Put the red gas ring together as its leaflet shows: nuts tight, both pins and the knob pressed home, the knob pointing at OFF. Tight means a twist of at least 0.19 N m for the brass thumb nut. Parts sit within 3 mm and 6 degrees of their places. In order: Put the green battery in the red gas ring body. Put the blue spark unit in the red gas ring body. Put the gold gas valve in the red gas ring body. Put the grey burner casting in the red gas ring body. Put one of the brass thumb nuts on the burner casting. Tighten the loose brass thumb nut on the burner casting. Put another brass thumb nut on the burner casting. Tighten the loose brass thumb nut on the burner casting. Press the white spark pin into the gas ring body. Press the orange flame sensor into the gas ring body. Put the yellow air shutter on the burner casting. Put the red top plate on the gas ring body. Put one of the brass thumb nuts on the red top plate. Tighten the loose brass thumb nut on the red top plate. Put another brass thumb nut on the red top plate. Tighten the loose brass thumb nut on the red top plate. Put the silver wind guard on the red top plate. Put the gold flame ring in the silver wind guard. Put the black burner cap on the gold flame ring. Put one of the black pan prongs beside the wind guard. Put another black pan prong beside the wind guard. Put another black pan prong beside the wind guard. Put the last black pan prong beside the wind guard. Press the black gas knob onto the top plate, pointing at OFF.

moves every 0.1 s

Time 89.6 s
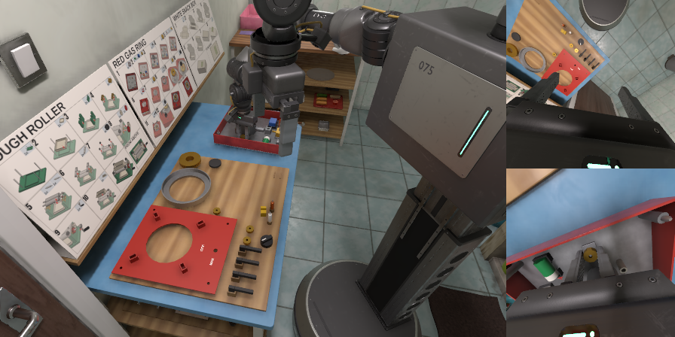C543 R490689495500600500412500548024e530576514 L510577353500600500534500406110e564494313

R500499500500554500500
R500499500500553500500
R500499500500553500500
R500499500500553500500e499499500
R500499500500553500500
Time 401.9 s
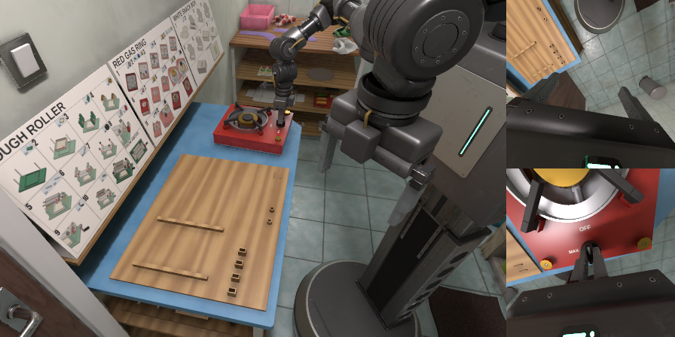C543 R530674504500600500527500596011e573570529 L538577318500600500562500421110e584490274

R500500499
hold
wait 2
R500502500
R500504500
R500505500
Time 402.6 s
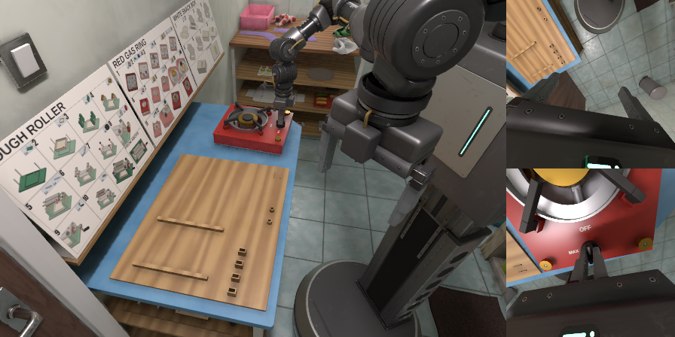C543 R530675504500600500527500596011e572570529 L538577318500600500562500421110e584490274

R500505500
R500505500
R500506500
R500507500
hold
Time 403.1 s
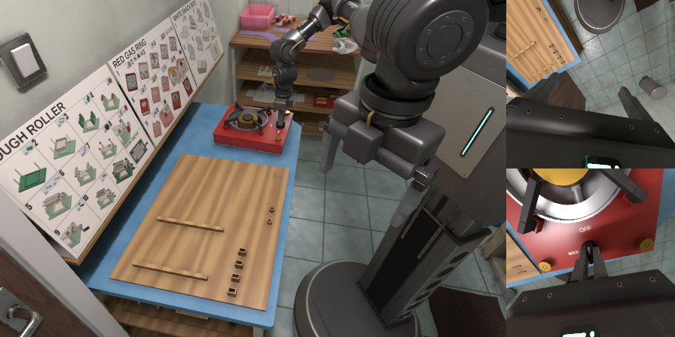C543 R530676504500600501527499596011e571570529 L538577317500600500561500421110e584490274

hold
R500503500
R500500500
hold
hold
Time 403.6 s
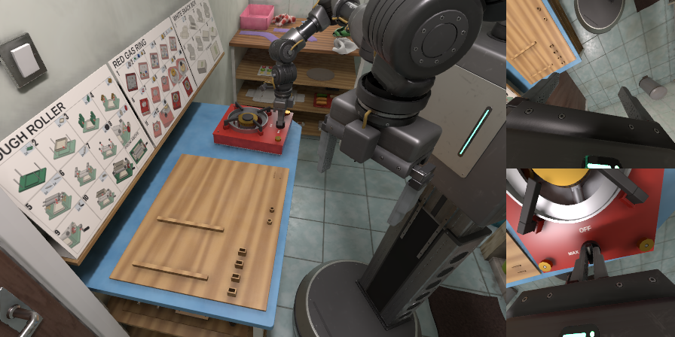C543 R529676504501600500527500596011e572570529 L538577318500600500562500421110e584490274

hold
R500500500500500500515
R500500500500500500511
hold
hold
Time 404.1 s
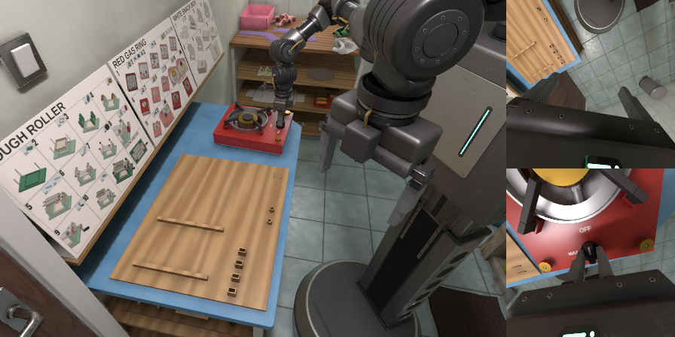C543 R529676504500600500527500596022e572570529 L538577318500600500562500421110e584490274

hold
hold
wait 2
R500491500
R501481499500500500510e512501501
R502470498
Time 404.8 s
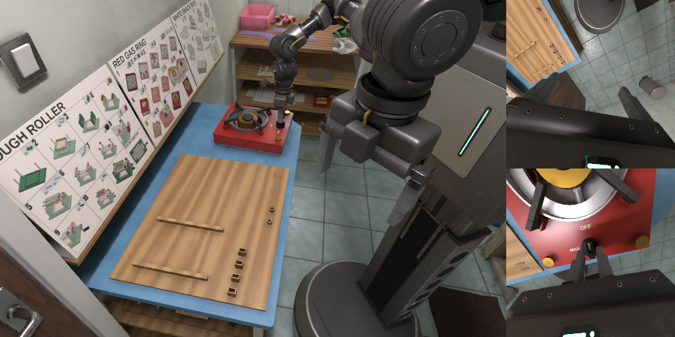C543 R530670504500600500527500596024e574570529 L538577318500600500562500421110e584490274

R505463498499500500540e518491502
R513461498500500500534e520481501 Le501500500
R521464497500500500534e521475500 Le500500499
R523470495e519471498
R522476495500500499500e517472498
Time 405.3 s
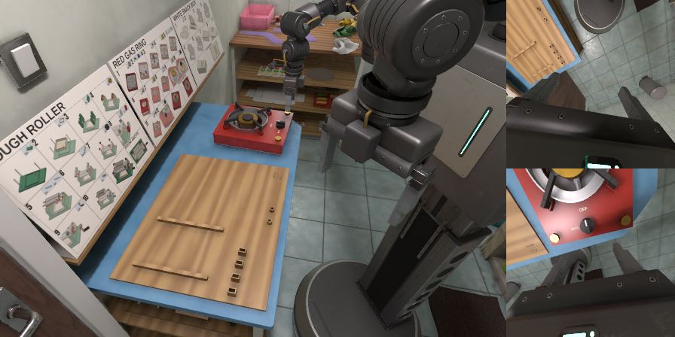C543 R538652502500600500527500596079e585560530 L538577318500600500562500421110e584490274

R516484496e511476498
R510491498e507485498
R505495499
hold
hold
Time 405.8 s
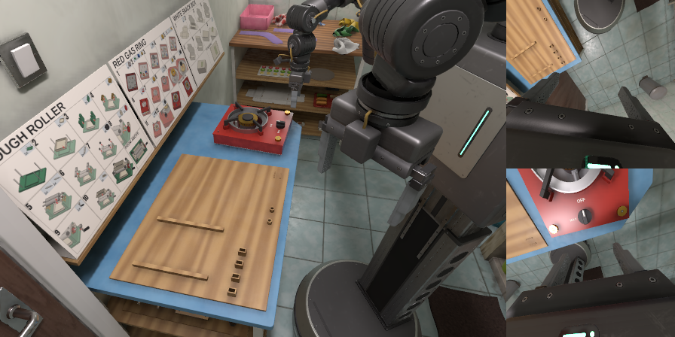C543 R542648501500600500527500596079e589553529 L538577318500600500562500421110e584490274

hold
hold
hold
hold
hold
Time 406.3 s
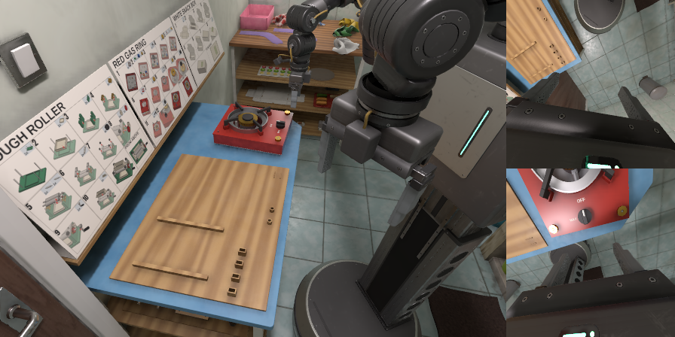C543 R542648501501600500527500596079e589553529 L538577318500600500562500421110e584490274

hold
hold
hold
hold
hold
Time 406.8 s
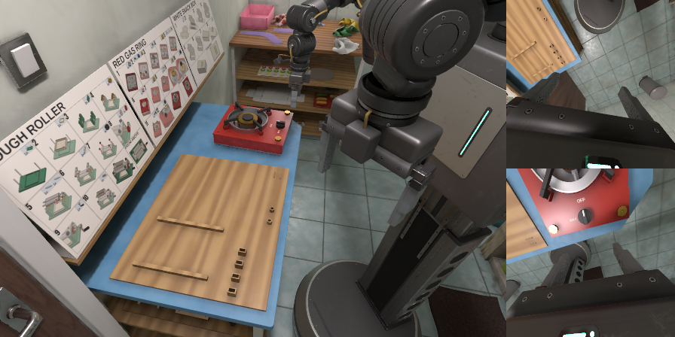C543 R542648501501600500527500596079e589553529 L538577318500600500562500421110e584490274

done
